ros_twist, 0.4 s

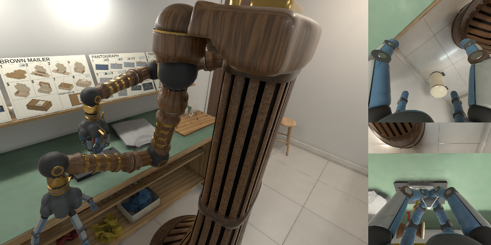R 498 286 180, 7 -2 -100, 81 58 5, 7, tips 0 -15 177, 12 -2 177, -1 12 177, -13 1 177. L 305 550 67, 0 0 -100, 0 -100 0, 195, tips 0 110 179, 110 0 179, 0 -110 179, -110 0 179. Base. Camera -283 774 791, 47 -76 -45, -82 -56 10

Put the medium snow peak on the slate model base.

right_twist: {linear: {x: 0.176, y: 0.122, z: -0.087}, angular: {x: 0.00, y: 0.01, z: 0.00}}
right_gripper: {position: 0.000}
right_thumb: {thumb_x: 0.000, thumb_y: 0.000, thumb_z: 0.000}
right_index: {index_x: 0.000, index_y: 0.000, index_z: 0.000}
right_middle: {middle_x: 0.003, middle_y: 0.000, middle_z: 0.000}
right_ring: {ring_x: 0.000, ring_y: 0.000, ring_z: 0.000}
left_twist: {linear: {x: 0.000, y: 0.000, z: 0.000}, angular: {x: 0.00, y: 0.00, z: 0.00}}
left_gripper: {position: 0.195}
left_thumb: {thumb_x: 0.000, thumb_y: 0.000, thumb_z: 0.000}
left_index: {index_x: 0.000, index_y: 0.000, index_z: 0.000}
left_middle: {middle_x: 0.000, middle_y: 0.000, middle_z: 0.000}
left_ring: {ring_x: 0.000, ring_y: 0.000, ring_z: 0.000}
cmd_vel: {linear: {x: 0.000, y: 0.000}, angular: {z: 0.000}}
